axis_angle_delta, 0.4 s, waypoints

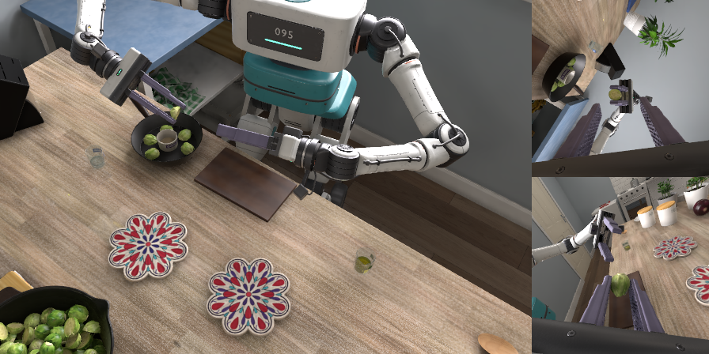R 442 -156 200, 12 94 -33, 80 -28 -52, 30. L 466 -7 212, 0 -100 -6, 64 -5 77, 66. Base. Camera 1140 329 978, -60 -22 -77, -37 93 3

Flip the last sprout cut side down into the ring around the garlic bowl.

right position: -0.2 -1.4 -4.9; rotation: -0.95 0.29 -0.12 28.3; gripper: 3.0
left position: 1.8 11.3 -3.9; rotation: 0.34 0.76 0.55 20.1
base: 0.0 0.0 0.0
